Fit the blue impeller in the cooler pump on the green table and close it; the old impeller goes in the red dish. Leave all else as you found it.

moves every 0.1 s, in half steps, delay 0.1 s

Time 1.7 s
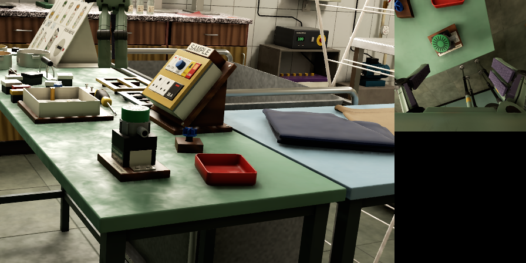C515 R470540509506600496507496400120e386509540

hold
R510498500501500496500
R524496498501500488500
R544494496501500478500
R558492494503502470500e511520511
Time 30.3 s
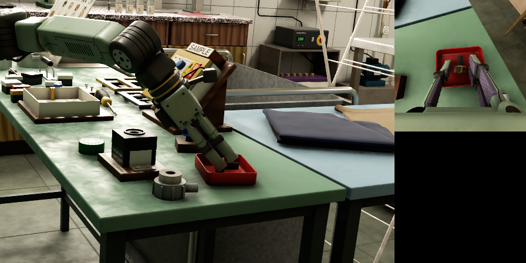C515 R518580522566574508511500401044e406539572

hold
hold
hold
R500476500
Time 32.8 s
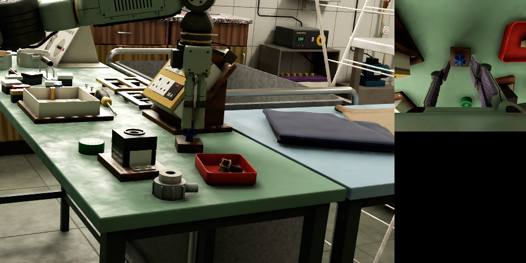C515 R503573561500600500518500402044e415531561

R500526503
R500524503
R500514500
R500506500
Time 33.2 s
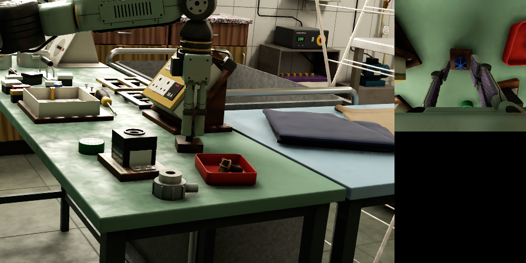C515 R504577561500600500518500402044e415533562

hold
hold
hold
R500500500500500500479
hold
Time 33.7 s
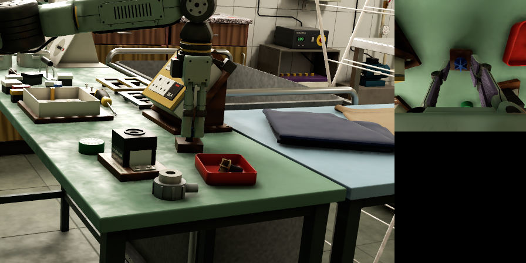C515 R504577561500600500518500402044e415533562

hold
hold
hold
hold
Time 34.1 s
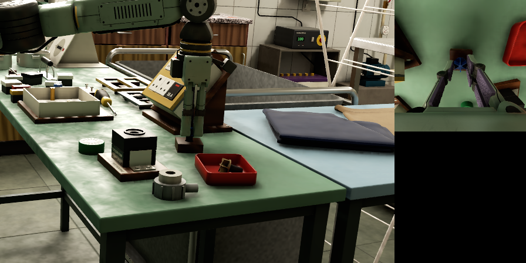C515 R504577561500600500518500402027e415533562

hold
hold
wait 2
R500488500
R500476497
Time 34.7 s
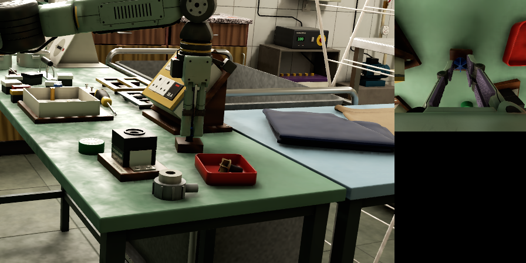C515 R504577561500600500518500402027e415533562

R492462487
R483452476
R471450457
R458454438499500502500
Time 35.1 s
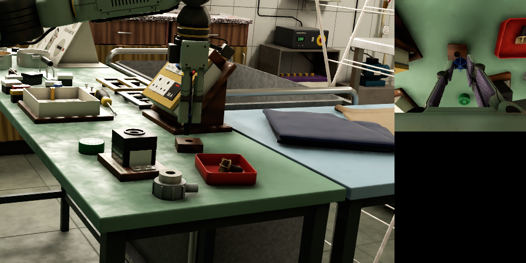C515 R501568557501600500518500402027e413529562

R452458426
R448462421e477484515
R446466420
R445470419
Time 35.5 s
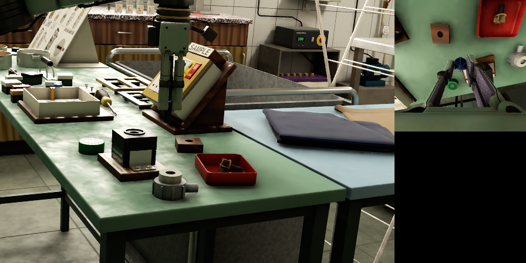C515 R489559539501600500518500402027e406523567

R452478426
R458488435
R469502451
R478514465
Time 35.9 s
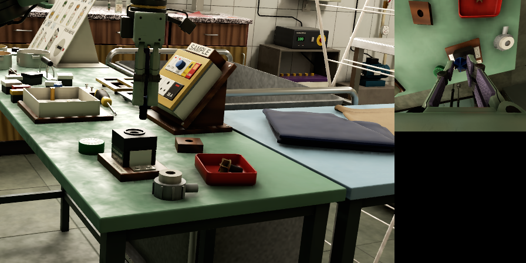C515 R480556526501600500518500402027e404521568

R488518479
R495514494
hold
hold
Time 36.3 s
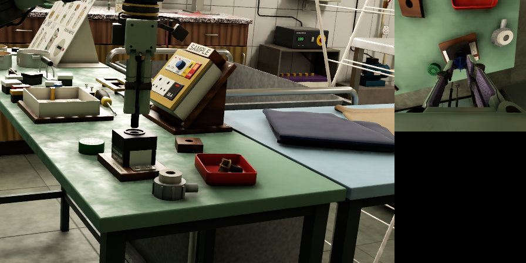C515 R478559523500600500518500402027e404522568

hold
R501502498
R503506500
R502510501
R500512500
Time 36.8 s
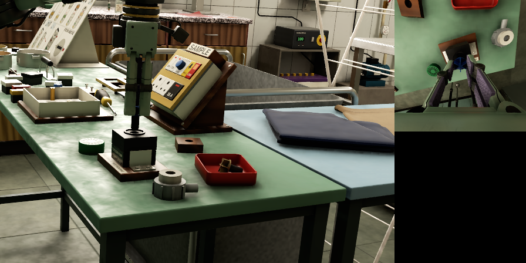C515 R478560523500600500518500402027e404523568

R500510500
R500510500
R500510500
R500510500
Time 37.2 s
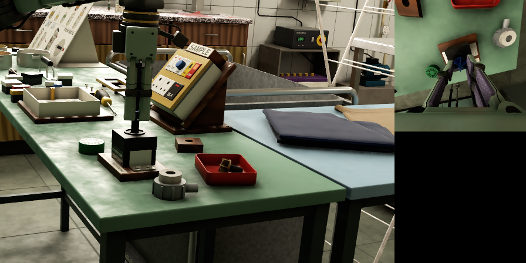C515 R478562523500600500518500402027e404523569

R500510500
R500510500
R500510500
R500508500
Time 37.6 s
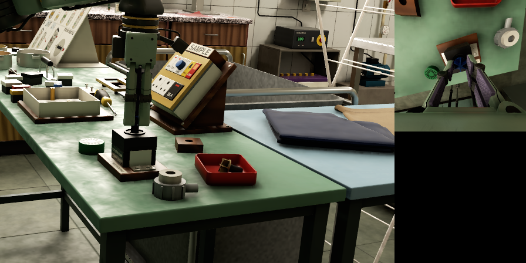C515 R478565523500600500518500402027e404525569

R500510500
R500510500
R500510500
R500510500
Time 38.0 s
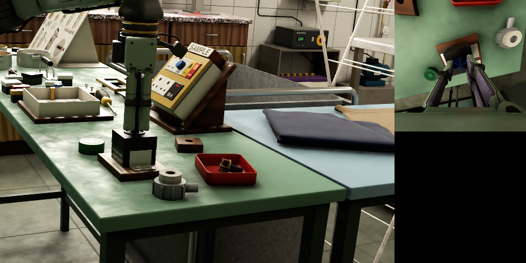C515 R478566523500600500518500402027e404525570

R500510500
R500508500
hold
hold
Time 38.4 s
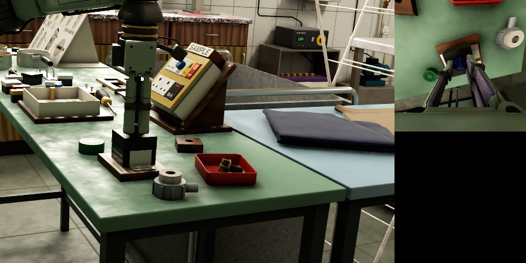C515 R478568523500600500518500402027e404526570

R500500500
hold
hold
hold
R500500500500500500512
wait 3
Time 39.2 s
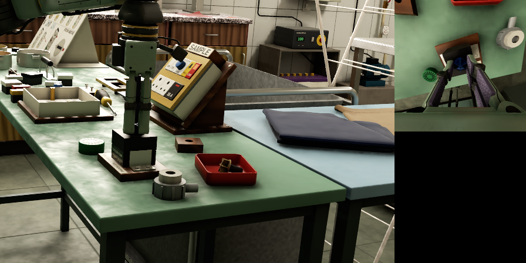C515 R478568523500600500518500402033e404526570

hold
hold
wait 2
R501484498501500498533
R505468493501500496500
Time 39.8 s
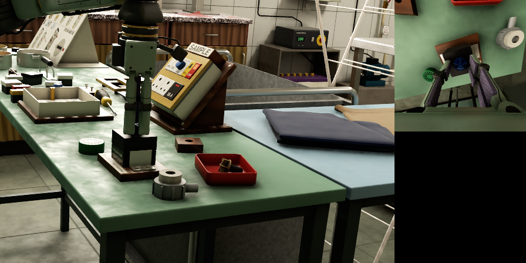C515 R478567523500600500518500402039e404525570

R510466480503500485500
R516476467507498473500
R521488463509498467500
R522494462507498466500
